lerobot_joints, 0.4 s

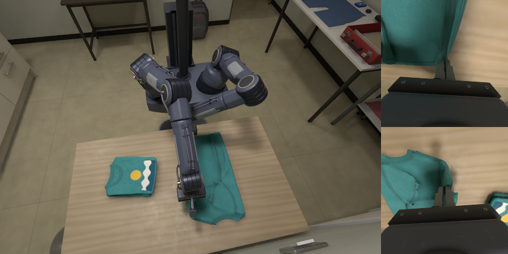R joints -27 76 -41 56 23 55 3, 645 -84 96, 9 -1 -100, -3 -100 0, 5. L joints -10 73 34 112 -81 51 104, 316 -48 42, 0 0 -100, -1 -100 0, 3. Torso joints 577. Base. Camera 802 -128 969, -51 11 -85, 19 98 1
{"right_j1.pos": -27.4, "right_j2.pos": 76.2, "right_j3.pos": -40.7, "right_j4.pos": 55.9, "right_j5.pos": 22.5, "right_j6.pos": 54.5, "right_j7.pos": 2.8, "right_grip.pos": 4, "left_j1.pos": -9.6, "left_j2.pos": 72.5, "left_j3.pos": 33.8, "left_j4.pos": 111.5, "left_j5.pos": -81.4, "left_j6.pos": 51.2, "left_j7.pos": 104.4, "left_grip.pos": 3, "t1.pos": 577.4, "forward.pos": 0.0, "left.pos": 0.0, "turn_left.pos": 0.0}

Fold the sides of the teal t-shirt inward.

{"right_j1.pos": -31.2, "right_j2.pos": 77.0, "right_j3.pos": -40.5, "right_j4.pos": 54.7, "right_j5.pos": 21.9, "right_j6.pos": 54.4, "right_j7.pos": 5.8, "right_grip.pos": 6, "left_j1.pos": -8.5, "left_j2.pos": 71.0, "left_j3.pos": 33.6, "left_j4.pos": 113.4, "left_j5.pos": -81.5, "left_j6.pos": 50.7, "left_j7.pos": 104.3, "left_grip.pos": 2, "t1.pos": 577.4, "forward.pos": 0.0, "left.pos": 0.1, "turn_left.pos": 0.0}
